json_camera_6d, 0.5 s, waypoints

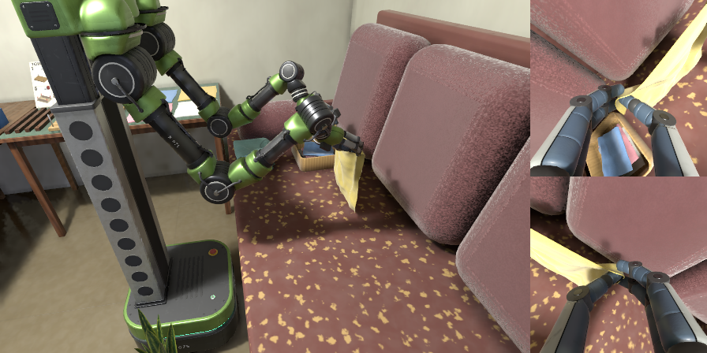R 283 -83 983, 83 33 44, 49 -6 -87, 0, tips 0 -4 146, 12 6 148, -12 3 147. L 250 -201 1171, 83 51 21, -47 86 -23, 0, tips 0 8 145, 12 -1 146, -12 -4 147. Base. Camera 1454, -5 -84 -55
{"right": {"position": [0.283, -0.083, 0.983], "rotation": [0.260, -0.942, 0.213, 0.486, -0.063, -0.872], "gripper": 0.000, "thumb": [0.000, -0.004, 0.146], "index": [0.012, 0.006, 0.148], "middle": [-0.012, 0.003, 0.147]}, "left": {"position": [0.250, -0.201, 1.171], "rotation": [0.295, -0.090, -0.951, -0.466, 0.856, -0.226], "gripper": 0.000, "thumb": [0.000, 0.008, 0.145], "index": [0.012, -0.001, 0.146], "middle": [-0.012, -0.004, 0.147]}, "base": [0.000, 0.000, 0.000]}

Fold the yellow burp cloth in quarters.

{"right": {"position": [0.235, -0.027, 1.010], "rotation": [0.336, -0.907, 0.252, 0.544, -0.032, -0.838], "gripper": 0.000, "thumb": [0.000, 0.010, 0.139], "index": [0.012, -0.008, 0.142], "middle": [-0.012, -0.008, 0.142]}, "left": {"position": [0.201, -0.145, 1.199], "rotation": [0.351, -0.071, -0.934, -0.537, 0.802, -0.263], "gripper": 0.001, "thumb": [0.000, -0.018, 0.129], "index": [0.012, 0.019, 0.135], "middle": [-0.012, 0.019, 0.135]}, "base": [0.000, 0.000, 0.000]}
